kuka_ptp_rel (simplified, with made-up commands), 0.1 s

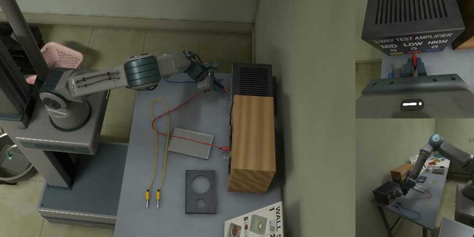R joints 11 55 48 111 -120 47 -64, 633 208 854, 66 2 -76, 3 -100 0, 12. Torso joints 518. Camera 602 -754 2252, -8 50 -86, 99 11 -3

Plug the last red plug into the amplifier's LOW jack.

PTP_REL {A1 -0.12, A2 0.27, A3 -0.31, A4 -0.51, A5 -0.81, A6 -0.21, A7 -0.22}
GRIP(0.0)
